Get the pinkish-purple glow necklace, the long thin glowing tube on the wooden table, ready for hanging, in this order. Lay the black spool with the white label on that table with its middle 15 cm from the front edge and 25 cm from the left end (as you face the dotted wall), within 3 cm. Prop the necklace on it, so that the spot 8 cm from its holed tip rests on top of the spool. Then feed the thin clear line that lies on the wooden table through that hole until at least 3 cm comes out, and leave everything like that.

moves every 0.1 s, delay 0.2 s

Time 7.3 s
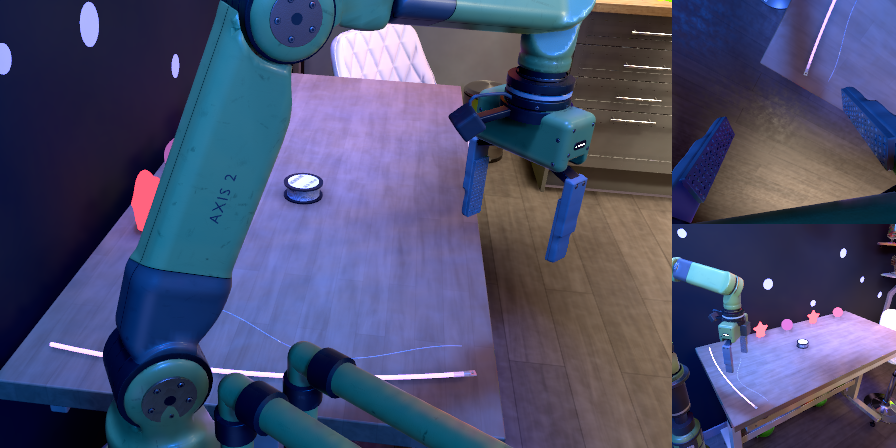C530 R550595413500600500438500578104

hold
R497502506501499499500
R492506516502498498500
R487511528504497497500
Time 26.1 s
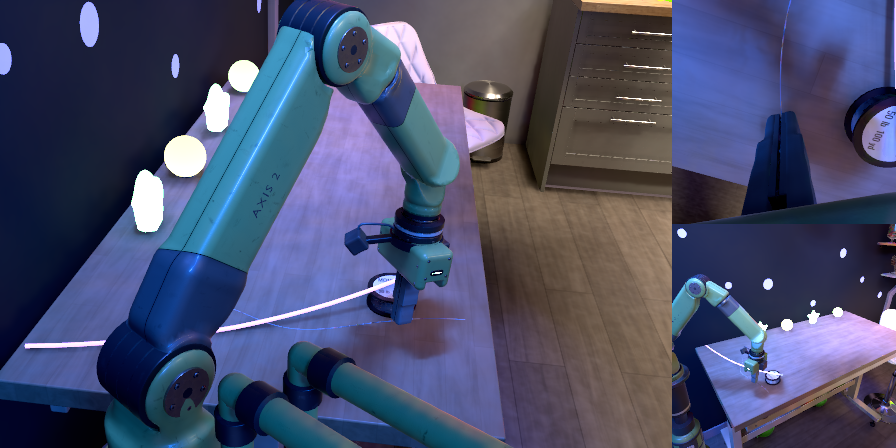C530 R526648442490599490454505588000

R499486506493490507500
R499491505494490507500
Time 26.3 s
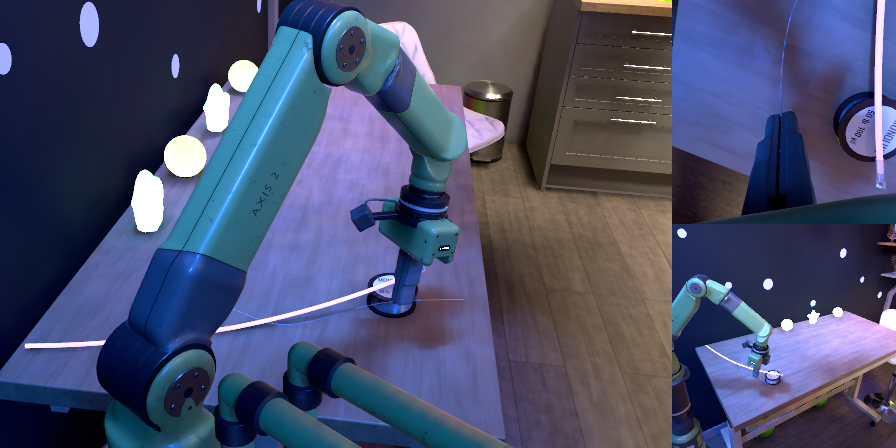C530 R526643443487598485448506585000

R499493505494490507500
R499495505494490507500
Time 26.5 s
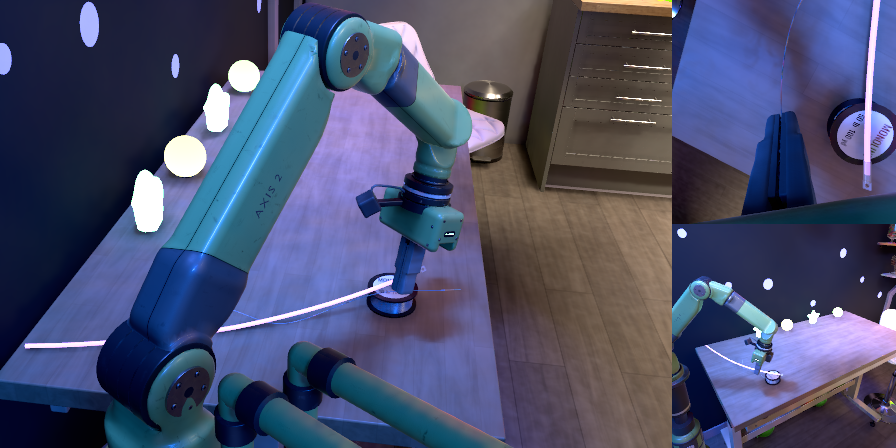C530 R526641444483596478440507580000

R499495505494491506500
R499494504494491506500
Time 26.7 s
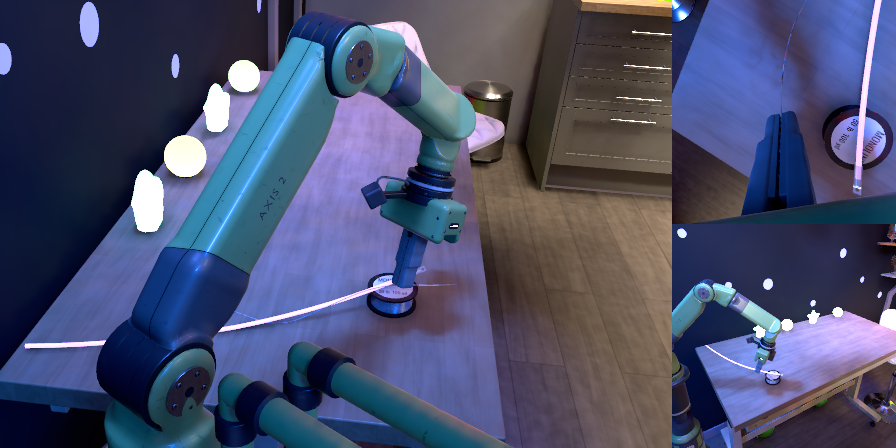C530 R526640445481595474436508576000

R500494504494490506500
R500494504494490507500
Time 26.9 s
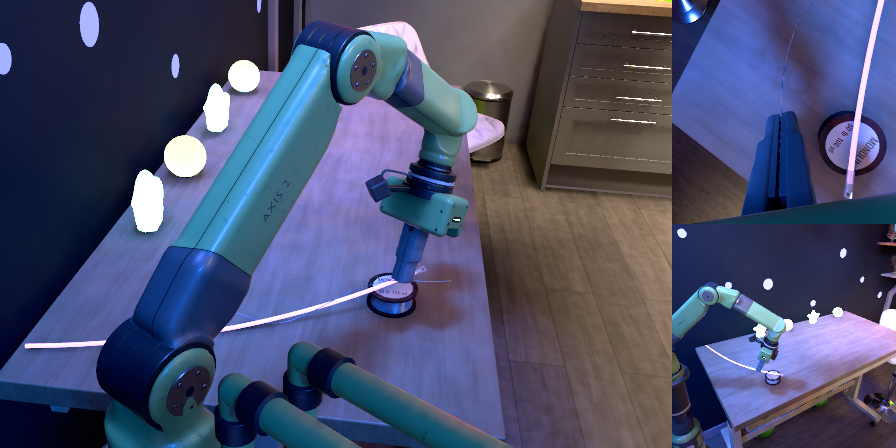C530 R525638446478592468429508570000

R500494504494490507500
R499494505494491507500
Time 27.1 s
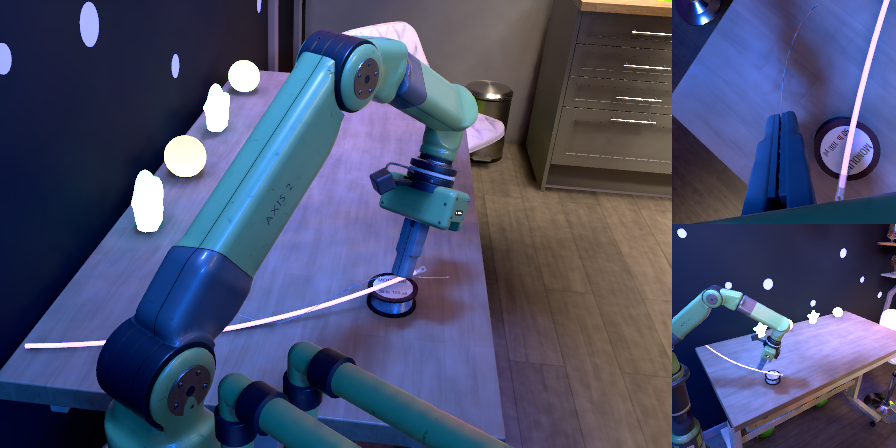C530 R525637447476589462424507565000

R500495505494491506500
R500494505494490506500
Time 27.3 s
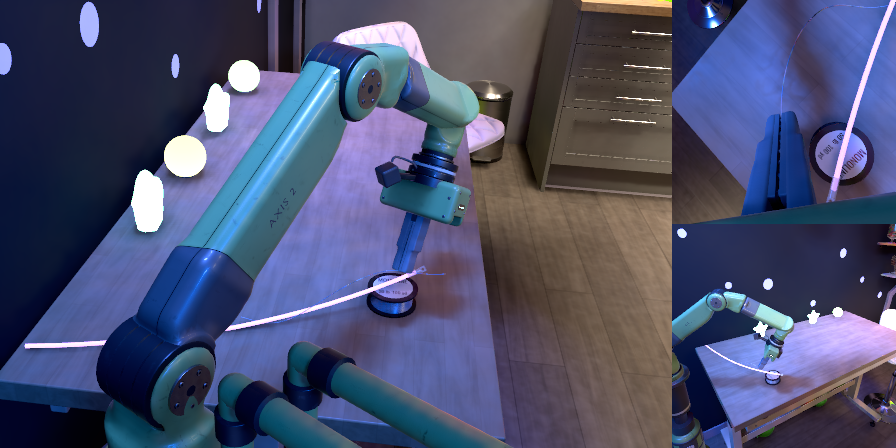C530 R525636448475586457420506559000

R501494504494490506500
R500494504494490507500
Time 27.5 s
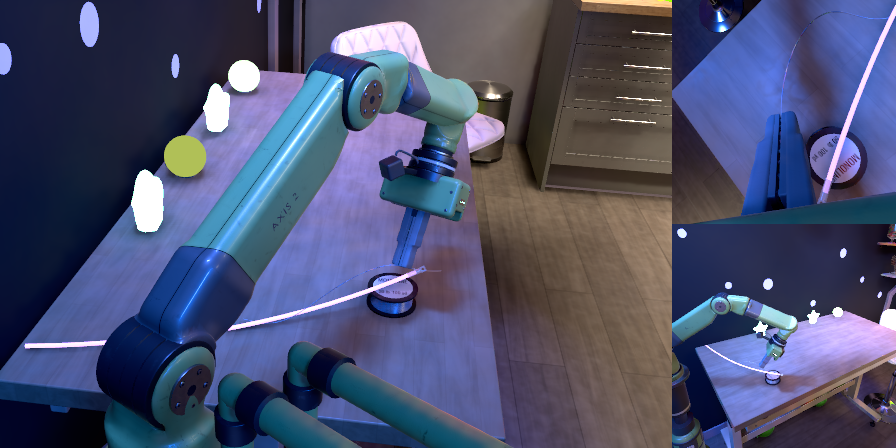C530 R525634449474583451415505553000

R500494504494491507500
R500494503495492506500
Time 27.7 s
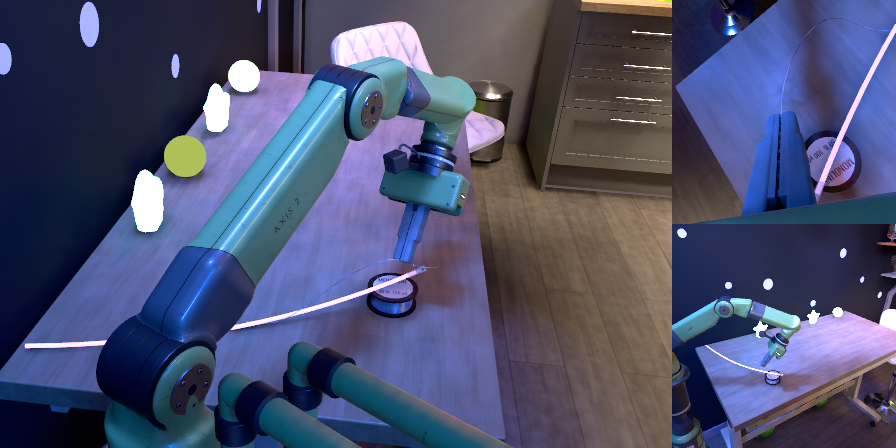C530 R526633450474580446412503547000

R500496503497494504500
hold
